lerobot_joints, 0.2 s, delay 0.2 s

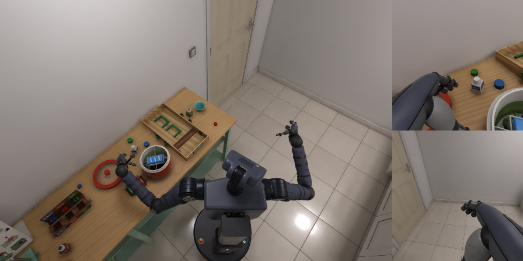R joints 8 47 11 114 33 -67 72, 571 -424 234, 56 37 -74, 65 -75 12, 96, tips 15 -26 115, 21 120 115, 4 120 117, -12 120 113, -28 117 92. L joints -8 38 66 103 48 -86 13, 342 669 203, 35 -18 -92, -65 -75 -10, 93, tips 15 7 124, 21 -100 126, 4 -101 125, -13 -101 122, -27 -99 105. Torso joints 800. Base. Camera -266 128 1501, 55 5 -84, 2 -100 -5
{"right_j1.pos": 7.8, "right_j2.pos": 47.4, "right_j3.pos": 10.8, "right_j4.pos": 114.4, "right_j5.pos": 32.7, "right_j6.pos": -66.8, "right_j7.pos": 72.0, "right_grip.pos": 100, "right_thumb_x.pos": 14.7, "right_thumb_y.pos": -25.8, "right_thumb_z.pos": 114.6, "right_index_x.pos": 21.3, "right_index_y.pos": 119.6, "right_index_z.pos": 115.2, "right_middle_x.pos": 4.1, "right_middle_y.pos": 120.2, "right_middle_z.pos": 117.1, "right_ring_x.pos": -12.4, "right_ring_y.pos": 120.4, "right_ring_z.pos": 112.9, "right_little_x.pos": -28.2, "right_little_y.pos": 117.2, "right_little_z.pos": 92.2, "left_j1.pos": -8.4, "left_j2.pos": 38.4, "left_j3.pos": 66.1, "left_j4.pos": 102.5, "left_j5.pos": 48.1, "left_j6.pos": -86.2, "left_j7.pos": 13.2, "left_grip.pos": 97, "left_thumb_x.pos": 14.9, "left_thumb_y.pos": 7.1, "left_thumb_z.pos": 124.2, "left_index_x.pos": 21.1, "left_index_y.pos": -100.4, "left_index_z.pos": 125.6, "left_middle_x.pos": 3.9, "left_middle_y.pos": -100.7, "left_middle_z.pos": 125.0, "left_ring_x.pos": -12.6, "left_ring_y.pos": -101.0, "left_ring_z.pos": 121.8, "left_little_x.pos": -27.4, "left_little_y.pos": -98.7, "left_little_z.pos": 105.3, "t1.pos": 800.4, "forward.pos": 0.0, "left.pos": 0.0, "turn_left.pos": 0.0}

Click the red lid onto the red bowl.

{"right_j1.pos": 7.8, "right_j2.pos": 47.4, "right_j3.pos": 10.7, "right_j4.pos": 114.4, "right_j5.pos": 32.7, "right_j6.pos": -66.9, "right_j7.pos": 72.1, "right_grip.pos": 100, "right_thumb_x.pos": 15.2, "right_thumb_y.pos": -25.8, "right_thumb_z.pos": 115.1, "right_index_x.pos": 21.4, "right_index_y.pos": 119.3, "right_index_z.pos": 115.7, "right_middle_x.pos": 3.7, "right_middle_y.pos": 120.3, "right_middle_z.pos": 116.8, "right_ring_x.pos": -13.0, "right_ring_y.pos": 120.4, "right_ring_z.pos": 113.4, "right_little_x.pos": -28.0, "right_little_y.pos": 117.5, "right_little_z.pos": 92.5, "left_j1.pos": -5.1, "left_j2.pos": 39.5, "left_j3.pos": 68.9, "left_j4.pos": 95.0, "left_j5.pos": 38.8, "left_j6.pos": -80.7, "left_j7.pos": 21.6, "left_grip.pos": 97, "left_thumb_x.pos": 14.8, "left_thumb_y.pos": 7.1, "left_thumb_z.pos": 124.2, "left_index_x.pos": 21.1, "left_index_y.pos": -100.9, "left_index_z.pos": 125.4, "left_middle_x.pos": 4.0, "left_middle_y.pos": -101.0, "left_middle_z.pos": 125.2, "left_ring_x.pos": -12.1, "left_ring_y.pos": -101.6, "left_ring_z.pos": 121.8, "left_little_x.pos": -27.6, "left_little_y.pos": -100.6, "left_little_z.pos": 104.6, "t1.pos": 800.5, "forward.pos": 0.0, "left.pos": 0.0, "turn_left.pos": 0.0}
